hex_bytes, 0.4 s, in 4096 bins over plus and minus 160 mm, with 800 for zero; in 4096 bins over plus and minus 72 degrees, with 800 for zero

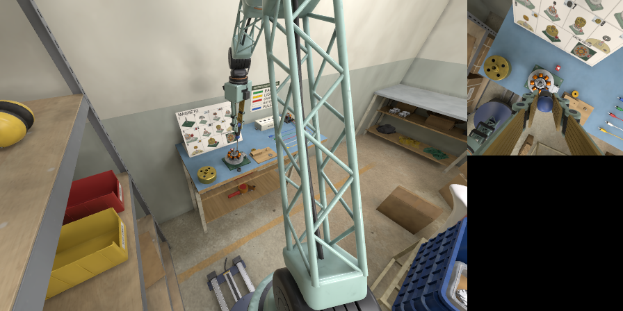R 22 484 843, 0 100 0, 64 0 77, 31. Base. Camera 745, 0 64 77, 100 0 0

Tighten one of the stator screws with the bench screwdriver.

8077F9806800801429FE2800800800
